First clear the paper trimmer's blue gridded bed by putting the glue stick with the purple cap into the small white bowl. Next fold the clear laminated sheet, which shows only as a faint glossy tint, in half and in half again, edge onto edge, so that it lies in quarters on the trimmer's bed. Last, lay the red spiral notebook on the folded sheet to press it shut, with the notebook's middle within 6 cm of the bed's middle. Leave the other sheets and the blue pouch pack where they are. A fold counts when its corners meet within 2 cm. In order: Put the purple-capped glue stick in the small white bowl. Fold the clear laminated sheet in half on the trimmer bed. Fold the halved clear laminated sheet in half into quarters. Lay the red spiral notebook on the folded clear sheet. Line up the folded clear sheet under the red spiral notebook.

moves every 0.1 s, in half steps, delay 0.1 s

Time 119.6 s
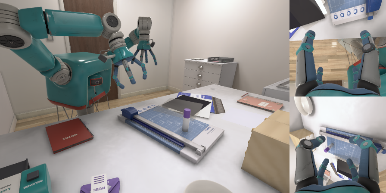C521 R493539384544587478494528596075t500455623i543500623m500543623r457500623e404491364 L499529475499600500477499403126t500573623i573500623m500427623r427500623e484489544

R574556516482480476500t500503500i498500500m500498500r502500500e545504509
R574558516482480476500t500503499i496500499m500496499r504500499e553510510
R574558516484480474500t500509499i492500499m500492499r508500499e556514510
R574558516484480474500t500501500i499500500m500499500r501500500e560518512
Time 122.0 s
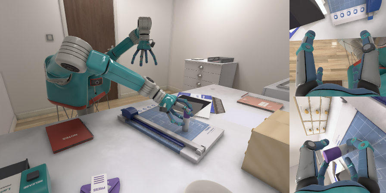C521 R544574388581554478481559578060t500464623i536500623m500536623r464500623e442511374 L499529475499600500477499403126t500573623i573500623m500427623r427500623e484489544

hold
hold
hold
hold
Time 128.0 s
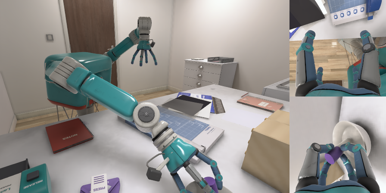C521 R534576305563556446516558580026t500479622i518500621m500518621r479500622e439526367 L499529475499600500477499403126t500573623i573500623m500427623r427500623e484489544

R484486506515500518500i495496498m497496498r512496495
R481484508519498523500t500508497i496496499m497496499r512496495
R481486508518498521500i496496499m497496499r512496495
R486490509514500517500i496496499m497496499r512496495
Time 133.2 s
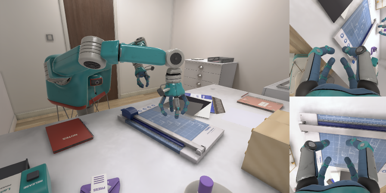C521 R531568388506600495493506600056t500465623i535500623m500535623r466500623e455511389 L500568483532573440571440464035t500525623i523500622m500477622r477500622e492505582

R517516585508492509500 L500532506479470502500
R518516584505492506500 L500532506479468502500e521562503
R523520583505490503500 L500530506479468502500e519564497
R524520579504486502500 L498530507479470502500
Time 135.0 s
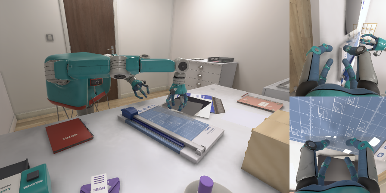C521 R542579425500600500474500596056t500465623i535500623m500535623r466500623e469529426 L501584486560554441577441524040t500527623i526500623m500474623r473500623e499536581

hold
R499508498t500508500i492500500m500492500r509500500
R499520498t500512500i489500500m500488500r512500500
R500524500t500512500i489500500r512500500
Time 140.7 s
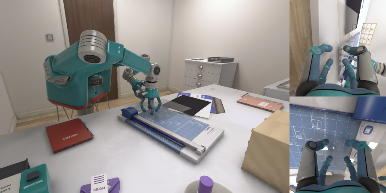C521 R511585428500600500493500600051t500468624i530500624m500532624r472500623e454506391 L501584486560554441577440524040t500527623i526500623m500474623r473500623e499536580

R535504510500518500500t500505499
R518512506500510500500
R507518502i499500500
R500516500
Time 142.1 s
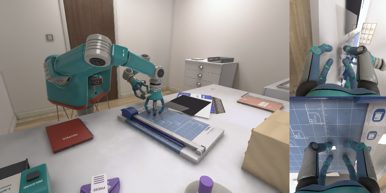C521 R512588428500600500502500600040t500473623i527500623m500527623r473500623e455508392 L501584486560554441577440524040t500527623i526500623m500474623r473500623e499536580

R475506495
R483506496
R490506498
hold
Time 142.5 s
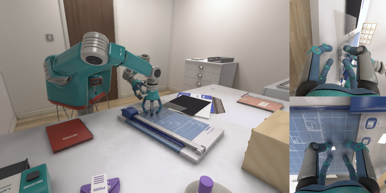C521 R510588428501600500502500600039t500474623i525500623m500527623r472500623e454507390 L501584486560554441577440524040t500527623i526500623m500474623r473500623e499536580

Rt500499500
Ri501500501r503500500 L502500499
Ri502500501 L508508491500504500500
L513518481500506500500e497544503
Rr504500499 L516520479500506500500e494570508
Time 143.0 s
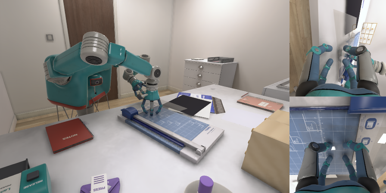C521 R509588428501600500502500600040t500473623i525500623m500527623r472500624e454506390 L502586485559554440577440522040t500527623i526500623m500474623r473500623e499540581

Ri502500501e501498504 L517516480500504500500e492564506
Ri503500501r504500499 L517508480e497534497
L514502483500502500500
Rr499500500 L507500489
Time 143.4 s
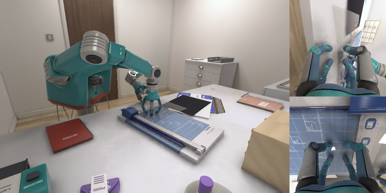C521 R509588428500600500502500600040t500473623i525500623m500527623r475500623e454506391 L506589480557554438578441520040t500527623i526500623m500474623r473500623e498549580

L502498496
Ri504500501
Rt500501500
L500498500
L505498493
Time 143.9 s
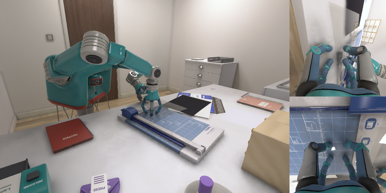C521 R509588428500600500502500600040t500473623i526500623m500527623r474500623e454506391 L507589479557554438578441520040t500527623i526500623m500474623r473500623e498549580

Ri505500501 L511498485
L514496483
L514496483
L514498483
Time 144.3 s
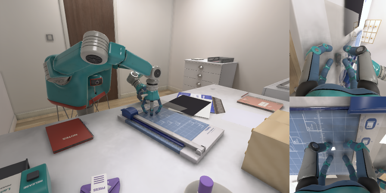C521 R509588428500600500502500600040t500473623i526500623m500527623r474500623e454506391 L509589476557554438578441520040t500527623i526500623m500474623r473500623e498549577

L514498483
hold
L502496496
hold
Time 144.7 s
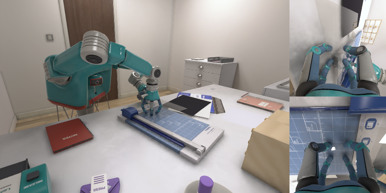C521 R509588428500600500502500600040t500473623i527500623m500527623r474500623e454506391 L512589474557554438578441520040t500527623i526500623m500474623r473500623e499549575

hold
Rt500501501i505500502 L498498501t500495500i495500500m500505500r505500500
Lt500494500i494500500m500506500
Lt500494500r506500500
Lt500494500i494500500m500506500r506500500
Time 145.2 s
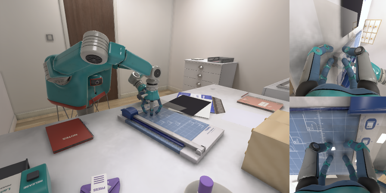C521 R509588428500600500502500600039t500474624i527500623m500527623r474500623e454506391 L512589474557554438578441520030t500522623i522500624m500478624r478500623e499549575

Lt500494500i494500500m500506500r506500500
Rt500499500i504500501 Lt500494500i494500500m500506500r506500500
Lt500494500i494500500m500506500r506500500
Lt500494500i494500500m500506500r506500500
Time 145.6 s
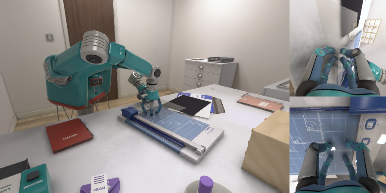C521 R509588428500600500502500600039t500474623i527500623m500527623r474500623e454506391 L512589474557554438578441520017t500515624i516500624m500484624r484500624e499549576

Rt500499500 Lt500494500i494500500m500506500r506500500
Ri503500501 Lt500494499i493500499m500506499r506500499
Lt500494499i493500499m500507499r506500499
Lt500494499i493500499m500506499r506500499
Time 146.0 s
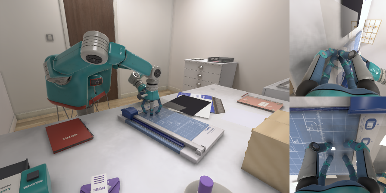C521 R509588428500600500502500600040t500474623i527500623m500527623r474500623e454506391 L512589474557554438578441520005t500509623i510500624m500490624r490500623e499549576

Lt500495500m500506500r505500500
Lt500494499i492500500m500507500r506500499
Rt500499500i503500502 Lt500498499i490500500m500509501r508500500
Li489500499m500510499r510500500
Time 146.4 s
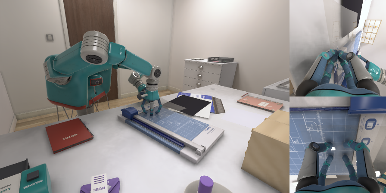C521 R509588428500600500502500600040t500474623i527500623m500527623r474500623e454506391 L512589474557554438578441520002t500507625i509500627m500492627r491500625e499549576

Lm500505496r511500499
Rt500499500 Lt500488494i481500489m500519489r517500490
Lt500475483i461500468m500539469r534500468
Rt500501500 Lt500465469i451500443m500549446r543500444
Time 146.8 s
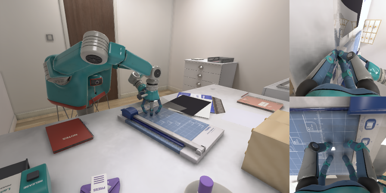C521 R509588428500600500502500600040t500473623i527500623m500526623r474500623e454506391 L512589474557554438578441520001t500506624i507500628m500492627r494500627e499549576

Rt500501500 Lt500464465i451500436m500551438r544500439
Lt500465466i451500437m500551439r544500442
Rm500501501
Li451500438r543500444
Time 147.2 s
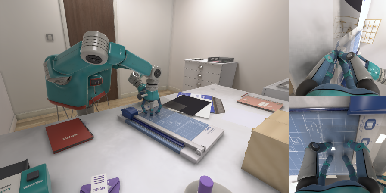C521 R509588428500600500502500600039t500474623i526500623m500526623r474500623e454506391 L512589474557554438578441520001t500506624i507500627m500492627r495500625e499549576

hold
hold
Rm500501500
hold
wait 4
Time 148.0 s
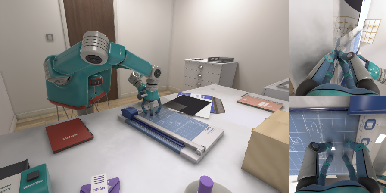C521 R509588428500600500502500600040t500474623i526500623m500527623r474500623e454506391 L512589474557554438578441520001t500506624i506500627m500492627r495500624e499549576

Rm500501500
Ri504500501
R499506498 L502500499
R500506497499502498500 L505496496502500499500
R500506494499504498500 L509494495502504499500
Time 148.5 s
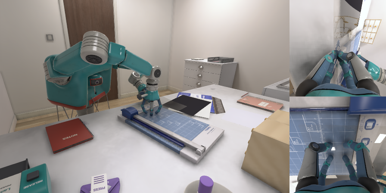C521 R509588428500600500502500600040t500474623i527500623m500527623r474500623e454506391 L512589474557554438578441520001t500506623i506500627m500491627r495500624e499549576

R502506493500506500500t500499500 L515488493500506500500m500551438e502482499
R504506489500510500500i504500502 L519484489500508500500e503476500
R506506485500510500500 L527480485500510500500r543500445e503476500
R507506484500512500500 L528484484500510500500e503478500
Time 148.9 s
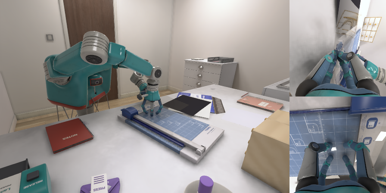C521 R510588426500600500508500600040t500473623i527500623m500527623r474500623e454506391 L515587471553554434579440515001t500505623i506500627m500491627r495500624e499544576

R507506484500514500500t500499501m500501501 L530490483500512500500
R509506482499514498500 L533496483502514499500r543500446
R509506482499514498500 L531500481502514499500
R507506484500514500500i505500502 L530498483500512500500
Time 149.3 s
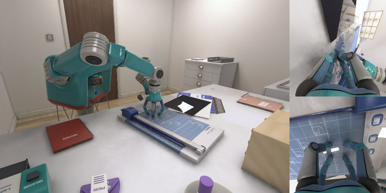C521 R513588423500600500518500598040t500474623i527500623m500527623r474500623e454507390 L522585468546554430580440507000t500505623i506500627m500492627r495500624e500540575

R506506485500512500500 L527498482500512500500
R505506488500512500500 L524498485500510500500
R504506489498510501500m500501500 L521498488500508500500e503480485
R504506492498506501500 L515498490500506500500
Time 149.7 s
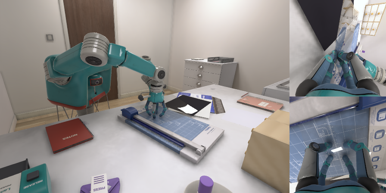C521 R515588420500600501527499596040t500474623i527500623m500527624r474500623e454508390 L528585464539554426581441500000t500505623i506500627m500492627r495500624e500537572

R502506493499504498500 L510496494500504500500
L506496498
hold
R497508497500500500500i504500501m500499500
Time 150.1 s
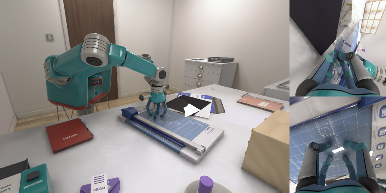C521 R515588419500600500530500595041t500473623i527500623m500527623r474500623e454508390 L530585463537554424581441497000t500505623i506500627m500492627r495500624e500535571

Rt500499500
hold
hold
L499496498504506492500
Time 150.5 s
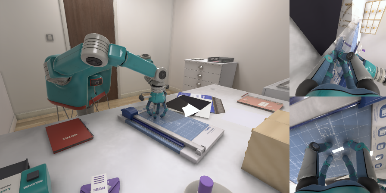C521 R515588419500600500530500595040t500473623i527500623m500527623r474500623e454508390 L530585463537554424581441497000t500505623i506500627m500492627r495500624e500535571

L499492498507510484500
L499488498510514478500
L497486500512518474500
Rt500498500 L497488500514520473500
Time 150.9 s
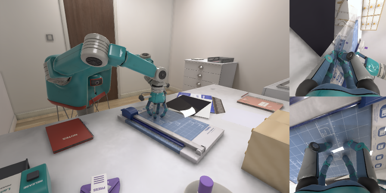C521 R515588419500600500530500595040t500473623i527500623m500527623r474500623e454508390 L530584463537554424572431486000t500505623i506500627m500492627r495500624e500531570

L496488498515520471500
Ri503500501 L495486497514518470500
L493486498512518471500e497468490
L493488498514520473500e495464488
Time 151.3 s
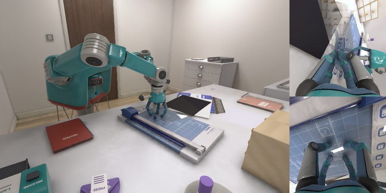C521 R515588419500600501530499595041t500472623i527500623m500527623r474500623e454508390 L529581462538554425552420469000t500505623i506500627m500492627r494500624e500524568

Rt500500501i503500502 L492488496514520473500e497474490
Rt500500501i500500501m500498499r501500500 L490490498514520473500r544500445e499492496
Rt500505499i493500498m500491497r507500498 L490492498514520473500e499492496
Rt500509497i486500495m500486495r513500496 L492488494514520473500t500467468e499488496
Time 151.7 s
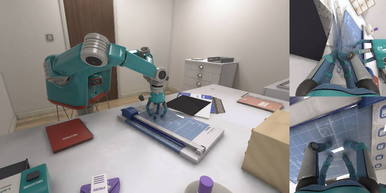C521 R515588419500600500530500595040t500473623i528500623m500526623r474500623e454508390 L528579462538554425529416454000t500504623i506500627m500492627r494500624e499521567

Rt500507497i488500496m500490497r510500497 L489490493514520473500e499492496
R498504501t500504499i494500498m500496499r504500499 L489492496514520473500e498488494
Rt500494502i509500503m500510503r490500503 L489492496514520473500e498488494
Rt500492503 L488492495515520471500e499494496
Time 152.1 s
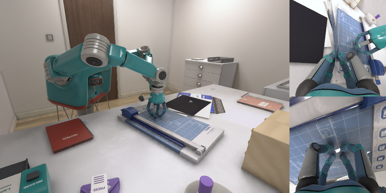C521 R515589419500600500530500595023t500479621i517500620m500516620r484500620e455508390 L526578461537554425503418443000t500504622i506500627m500491627r495500624e499518566

Rt500491503 L490494495514520473500
Rt500492503i506500502m500506502r493500502 L489494493512520471500e499494496
Rt500492503i506500502m500505502r494500502 L488496495512520471500e500500497
Rt500492503 L488496495514520473500m500551437e500500497
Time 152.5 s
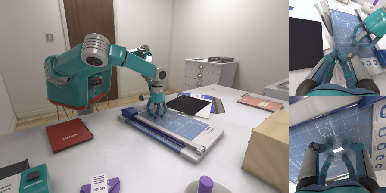C521 R515588419500600500530500595036t500476622i524500622m500525622r476500622e454508390 L523577459538554425477427436000t500504622i506500627m500492628r494500624e499518565

Rm500504501r495500501 L488496495514520473500e499496493
Rt500493502i504500501r496500501 L488498495514520473500e499496493
Rt500492502i504500501 L488500495515520471500e500502494
Rm500503501 L486500496515520471500e500502494
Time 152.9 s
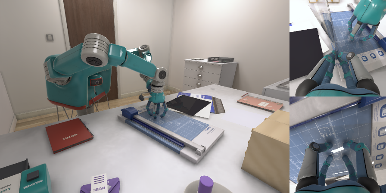C521 R516588420501600500530500595039t500474623i526500623m500527623r473500623e454508390 L521577458538554424453441435000t500504622i506500627m500492627r494500624e499517563

Ri504500502 L486502496514520473500e500502494
L488500495514520473500e502504499
L488502495514520473500e502508496
Rm500501500r499500500 L490504495514520473500e499498490
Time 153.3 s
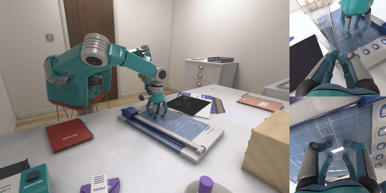C521 R516588420500600500530500595043t500472624i527500623m500528624r471500624e455508391 L518577457538554424432460438000t500504622i506500627m500492628r494500624e499518563

Rr501500500 L489508496515520471500e501502492
Rt500495501i504500501 L490504495515520471500e502508496
Rt500496501m500499500 L489506496514520473500e503508497
Rr502500500 L490508495514520473500e501508492
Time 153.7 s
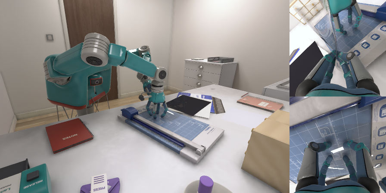C521 R516588420500600500530500595044t500472624i527500623m500529624r471500624e455508391 L516579456538554424417483447000t500504622i506500627m500492628r494500624e499520561

Rm500498500 L492510496515520471500e501508492
Rt500497501 L492512496515520471500e502514493
Rr503500499 L495512497514520473500e502514493
Rt500498501 L495514497515518474500e503516497
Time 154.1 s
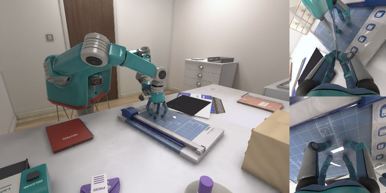C521 R515588419501600500530500595042t500471624i527500623m500527624r472500624e455508391 L514580455537554424409507460000t500504622i506500627m500492628r494500624e500521560

Rr503500499 L495514497515518474500e503518497
Rr501500500 L496516498514520473500e503518500
Rt500499500r499500500 L494518500514520473500r544500446e503520500
L496520501515520474500e502516496
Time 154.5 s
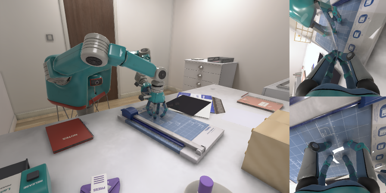C521 R515588419501600500530500595042t500472624i527500623m500527624r474500623e454508391 L513583454538553424408530476000t500504622i506500627m500492628r494500624e500525560

Rt500499500i503500500 L498518501515520474500e502518496
L500516500514520473500e502516499
Rt500500501 L500516500514518473500e502520499
L498518501513516478500e502522499
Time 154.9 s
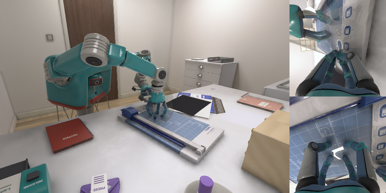C521 R515588419501600500530500595042t500472623i528500623m500527623r474500623e454508390 L512585454537553424414551494000t500504622i506500627m500492627r495500624e500528559

Rt500500501r499500501 L500516503510512484500e502522506
Ri500500501m500500499 L500514503506506492500
Rt500501500i499500500
Ri498500501
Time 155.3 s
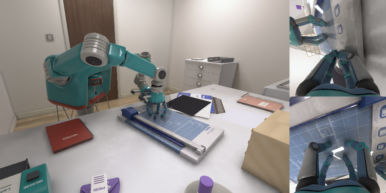C521 R515588419501600500530500595041t500473624i529500623m500526623r473500623e454508390 L512587454538553424421561503000t500504622i506500627m500492627r495500623e501531560

Ri498500500 L501506502
Ri497500500 Lr543500447
R499504498t500506500i495500500m500497501r504500500
R496484495i488500500m500490501r505500500
R493464485t500506500
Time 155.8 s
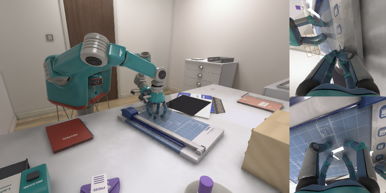C521 R515587419500600500530500595034t500477624i525500624m500524623r475500623e454507390 L512587454538553424421561503000t500504622i506500627m500492628r495500623e501530560

R481454459500502500500t500506500i494500500m500494500r506500500
R465454430t500505499i496500499m500496499r505500499
R461446420500502500500t500502499
R466434429t500515492i477500488m500478488r520500489
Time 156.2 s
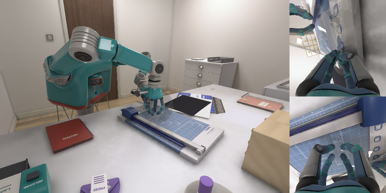C521 R509577406501600500532500595021t500483623i518500623m500517623r481500623e444502381 L512587454538553424421561503000t500504622i506500627m500492628r495500623e501530560

R480416457t500501500i499500500m500499500r502500500
R491398486
R500392506
R504396517
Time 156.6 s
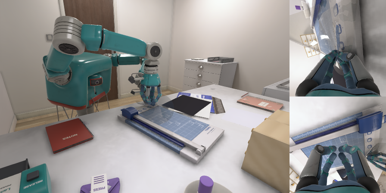C521 R506556401501600501532499595016t500485623i515500623m500514622r484500622e438495379 L512587454538553424421561503000t500504622i506500627m500492628r495500623e501530560

R515416545r499500501
R522442576e531472558
R529472593498502501500m500501500
R530492600
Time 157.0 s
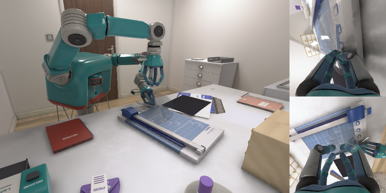C521 R511543415500600500532500595019t500484623i516500623m500516623r483500623e443489391 L512587454538553424421561503000t500504622i506500627m500492628r495500623e501530560

R531502602
R530502598
R524502582
R517502561
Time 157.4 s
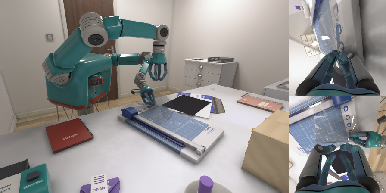C521 R517543436500600500532500595020t500484623i516500623m500517623r483500623e452490405 L512587454538553424421561503000t500504622i506500627m500492628r495500623e501530560

R509500532
R502498509
hold
hold
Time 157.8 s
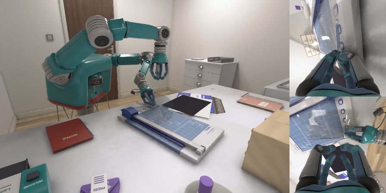C521 R519544440500600500532500595020t500484623i516500623m500517623r483500623e454491409 L512587454538554424421561503000t500504622i506500627m500492628r495500623e501530560

hold
R500520500
R500546500
R500566500
R500576500
